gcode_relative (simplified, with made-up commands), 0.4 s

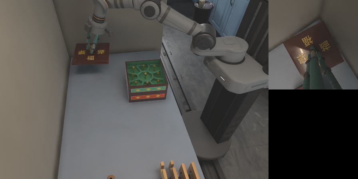R 722 -359 162, 30 -16 -94, -2 -99 16, 26. Base. Camera 792 654 856, -22 -65 -73, -95 31 0

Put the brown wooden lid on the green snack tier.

G91 G1 X-56.9 Y56.6 Z27.7 A0.0 B-0.1 C1.0 S18.2
